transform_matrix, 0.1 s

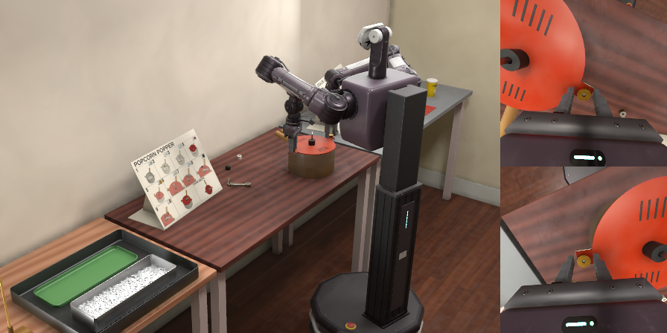R 437 -143 925, -1 0 -100, 2 100 0, 36. L 424 112 925, 0 0 -100, -48 88 0, 36. Base. Camera -1632 1949 2146, 71 -55 -43, -61 -79 0
right matrix: -1.000 0.017 -0.011 0.437 0.017 1.000 0.001 -0.143 0.011 0.001 -1.000 0.925; gripper: 0.036
left matrix: -0.880 -0.475 -0.001 0.424 -0.475 0.880 0.002 0.112 0.000 0.002 -1.000 0.925; gripper: 0.036
base: 0.000 0.000 0.000

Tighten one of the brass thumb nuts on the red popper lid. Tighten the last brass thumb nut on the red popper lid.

right matrix: -0.925 -0.381 -0.007 0.437 -0.381 0.925 0.005 -0.143 0.005 0.007 -1.000 0.925
left matrix: -0.620 -0.785 -0.003 0.423 -0.785 0.620 0.001 0.112 0.001 0.003 -1.000 0.926
